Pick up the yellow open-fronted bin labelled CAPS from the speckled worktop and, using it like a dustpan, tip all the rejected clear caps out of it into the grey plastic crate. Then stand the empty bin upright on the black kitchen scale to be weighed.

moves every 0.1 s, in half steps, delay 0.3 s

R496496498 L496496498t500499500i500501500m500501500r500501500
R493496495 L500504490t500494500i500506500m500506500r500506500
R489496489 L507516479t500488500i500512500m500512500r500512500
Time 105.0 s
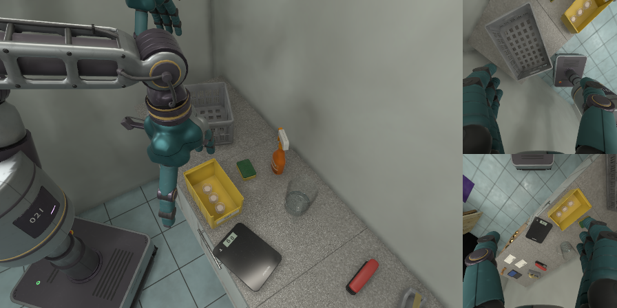C552 R473652350499600500525500597202t500381732i537616735m500616735r463616735e369545314 L440632478500600500475500403202t500620732i537383734m500383734r463383734e331522460

R480498478 L519538460499508496500t500496502i500502501m500502501r500502501
R470498465 L532560437498516491500t500487504i500506502m500506502r500506502
R457496452 L538576422497522487500t500499500i500503500m500503500r500503500
R446496438 L539582416495526484500t500500498i500503499m500503499r500503499
R437496430 L537584418494530482500t500503497i500501498m500501498r500501498
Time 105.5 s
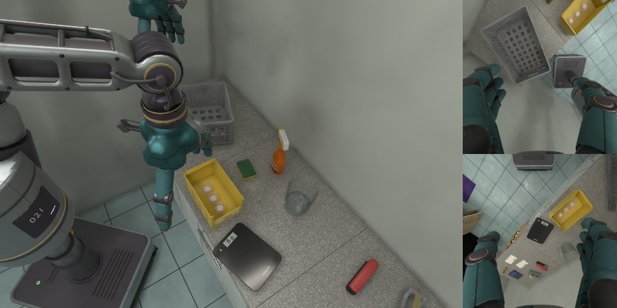C552 R471652347499600499525501597202t500381732i537616735m500616735r463616735e367543313 L444638473501600499472499404194t500612733i537390735m500390735r463390735e333522460

R433494428 L538586419492530481500t500501499i500499499m500499499r500499499
R434494425 L540588421490530480500t500488503i500507502m500507502r500507502
R436496425 L539590424488530481500t500498500i500501500m500501500r500501500
R435498424 L540590425488530481500t500493501i500504501m500504501r500504501
R435496427 L539592426486530483500t500487502i500507501m500507501r500507501
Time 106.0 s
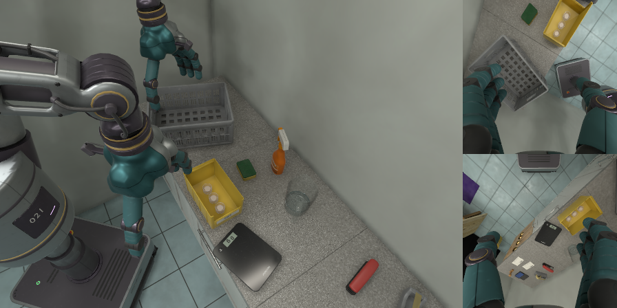C552 R456652331501600500524500597202t500381732i537616735m500616735r463616735e353535302 L455661451512599492448500415187t500609732i537394735m500394735r463394735e343524460

R435496427 L539592429486532483500t500503498i500498499m500498499r500498499
R439496431 L537594430484532482500t500506498
R446496438 L537596433485530484500
R455496449 L536598436486526485500e587576543
R467498465 L534592440489518489500e579576540
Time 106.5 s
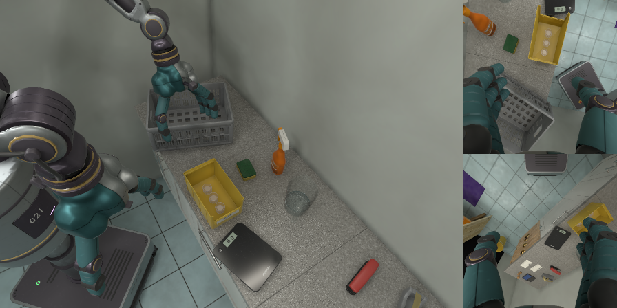C552 R438652310501600500524500597202t500381732i537616735m500616735r463616735e333527290 L467689429519595475423499436176t500602733i537398735m500398735r463398735e365534462

R479498476 L529578449491510492500e571566523
R487498487 L520556461
L511534476
L503516488
hold
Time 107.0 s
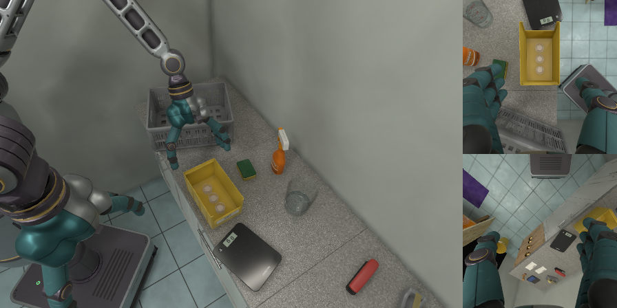C552 R431652301500600500524500597202t500381732i537616735m500616735r463616735e326525286 L475711415520591464414499449183t500607732i537396734m500396734r463396734e382548467

hold
hold
L499496498
hold
R496496498
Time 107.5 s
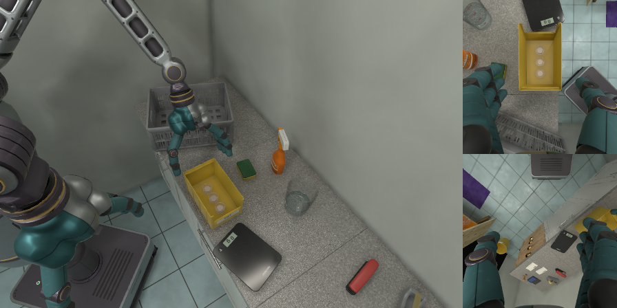C552 R430652301499600500525500597202t500381732i537616735m500616735r463616735e326525287 L476715413522591464414500449183t500607732i537396734m500396734r463396734e387552467

R495494497 L496494498
L495492497
R495496497
hold
hold
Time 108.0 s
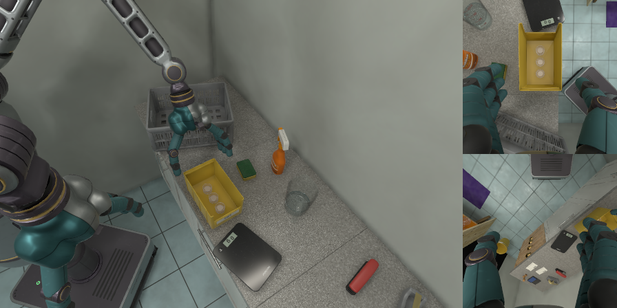C552 R430652301499600500525500597202t500381732i537616735m500616735r463616735e326525287 L477715413522591464414500449183t500607732i537396734m500396734r463396734e386551467

L504510492t500495500i500503500m500503500r500503500
L509526485t500493500i500505500m500505500r500505500
L514548476i500505500m500505500r500505500
L519558472t500498500i500505500m500505500r500505500
L516566472500498497500i500505500m500505500r500505500
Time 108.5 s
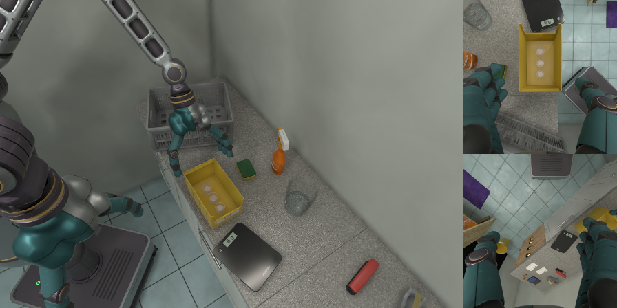C552 R430652301499600500525500597202t500381732i537616735m500616735r463616735e326525287 L477716412521591464414500449179t500605732i537397734m500397734r463397734e387552467

L515562473500498497500t500499500i500505500m500505500r500505500
L510552477t500498500i500505500m500505500r500505500
L506540482t500497499i500505500m500505500r500505500
L503526488t500497499i500505500m500505500r500505500
L501516492t500496499i500506500m500506500r500506500
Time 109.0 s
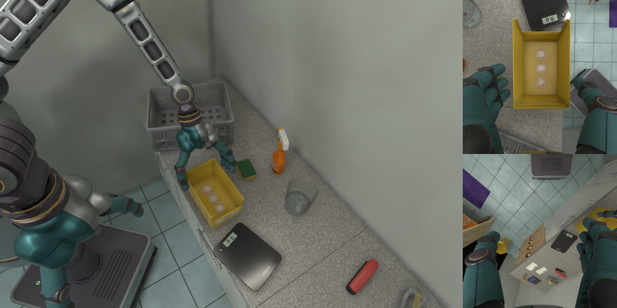C552 R430652301499600500525501597202t500381732i537616735m500616735r463616735e326525287 L482733405521591463414499448167t500600732i537405734m500405734r463405734e399564464

Lt500496500i500506500m500506500r500506500
Lt500496500i500506500m500506500r500506500
Lt500496500i500506500m500506500r500506500
Lt500495500i500506500m500506500r500506500
Lt500495500i500506500m500506500r500506500
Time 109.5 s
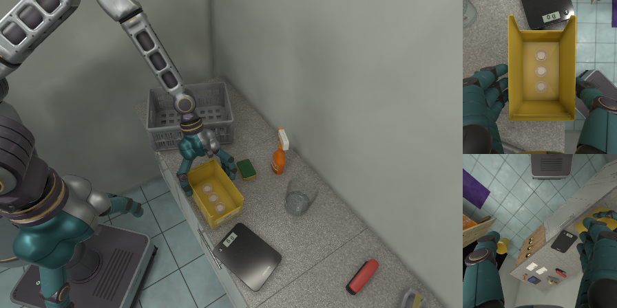C552 R430652301499600500525500597202t500381732i537616735m500616735r463616735e326525287 L483739403522591464415500448154t500595732i537413734m500413734r463413734e404569463

Lt500499500i500501500m500506500r500506500
Lt500494501i500503501m500503501r500503501
Lt500481502i500509501m500509501r500508501
Lt500468501i500515501m500514501r500514501
Lt500465500i500517500m500517500r500517500
Lt500465500i500520500m500519500r500519500
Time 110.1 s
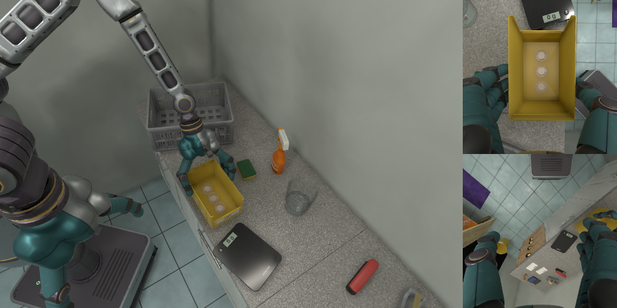C552 R430652301499600500525500597202t500381732i537616735m500616735r463616735e326525286 L483739403522591464415500448146t500593731i537418734m500419734r463419734e404569463

L499486498m500520500
L497472500
L498446501
L495422507
L490398520500502500500
L487386538500504500500
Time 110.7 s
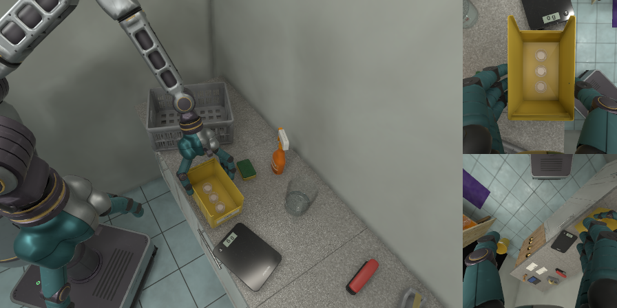C552 R430652301499600500525500597202t500381732i537616735m500616735r463616735e326525287 L483736403522591464415500448142t500589732i537418735m500419735r463419735e402565462

L484384558498506501500
L481390573498508501500
L478400586498510501500
L477408594500512503500
L475418601501514504500
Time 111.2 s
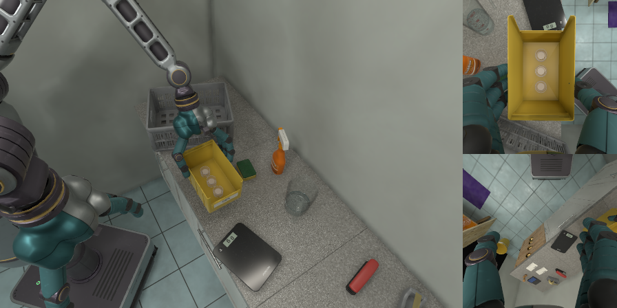C552 R430652301499600500525500597202t500381732i537616735m500616735r463616735e326525286 L481713411522591464414501450142t500589732i537418735m500419735r463419735e388551465

L476424603502514503500
L474436609508512504500
L472442613512512506500
L472450616513512507500
L472452616516510508500
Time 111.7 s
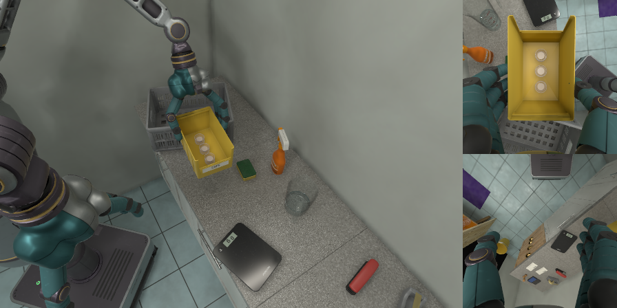C552 R430652301499600500525500597202t500381732i537616735m500616735r463616735e326525286 L476690436517591463409501460142t500589732i537418735m500419735r463419735e371542472

L470458617522510508500e492500506
L472460616526512507500
L470466617529512508500
L470472617530510509500
L470488617530510509500
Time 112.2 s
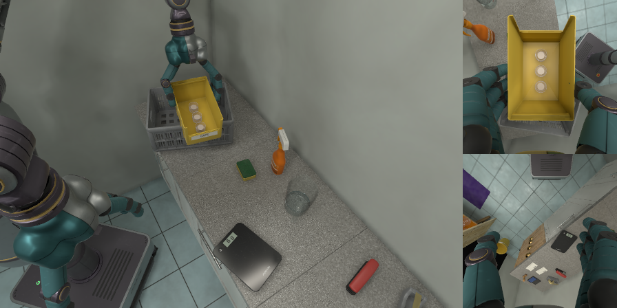C552 R430652301499600500525500597202t500381732i537616735m500616735r463616735e326525286 L469678467509596474405500470142t500589732i537418735m500419735r463419735e364539473

L470504615532512508500
L471528612531512507500
L473544608529512505500
L476558593529510505500
L478560573531508504500
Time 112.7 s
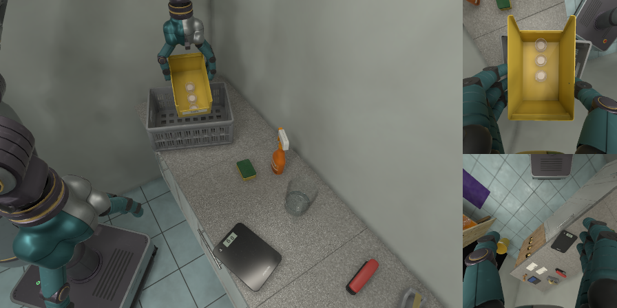C552 R430652301499600500525500597202t500381732i537616735m500616735r463616735e326525286 L462675499500600499402500480142t500589732i537418735m500419735r463419735e363539473

L486550541525504503500
L492532516518502501500
L497514500
hold
L497494500
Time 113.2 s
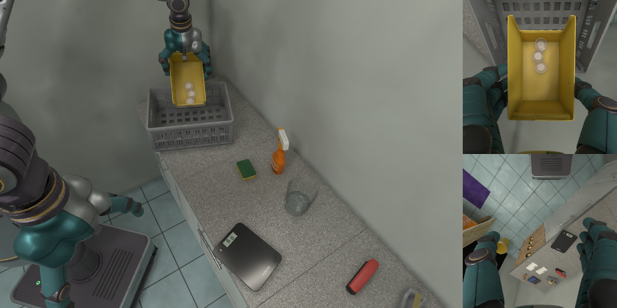C552 R430652301499600500525501597202t500381732i537616735m500616735r463616735e326525286 L457689522497598521401499488142t500589732i537418735m500419735r463419735e369543474

hold
hold
hold
L499496488510500500500
L498496478520500502500e520500480
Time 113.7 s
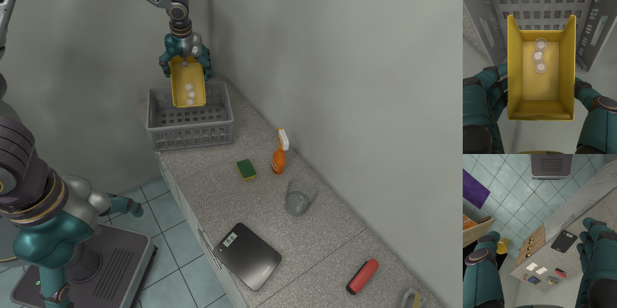C552 R430652301499600500525500597202t500381732i537616735m500616735r463616735e326525286 L457692523497597525401500489142t500589732i537418735m500419735r463419735e371543473

L502500460534500504500e534504466
L503502449543500507500
L506506437549502507500
L506504437552502508500
L508506435555500508500
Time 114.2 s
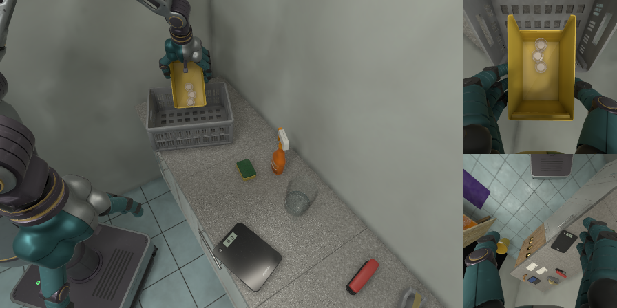C552 R430652301499600500525501597202t500381732i537616735m500616735r463616735e326525286 L457693520496593537401500488142t500589732i537418735m500419735r463419735e373542470

L507508434555500508500
L507508431553502509500
L505508432553502509500
L503508436552500508500
L504510441551500506500
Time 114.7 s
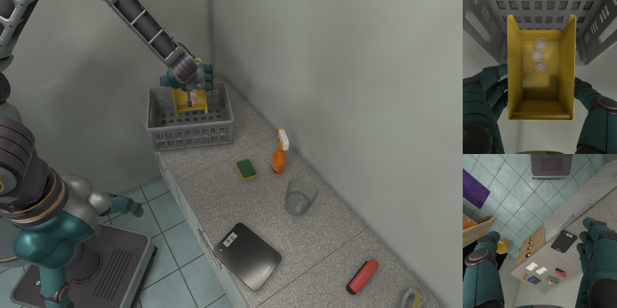C552 R430652301499600500525500597202t500381732i537616735m500616735r463616735e326525287 L459695505492567574401501488142t500589732i537418735m500419735r463419735e394550449

L504508444549502507500e581618399
L504510446547502509500
L502510450547502509500
L501510456546502507500
L500508462542502505500
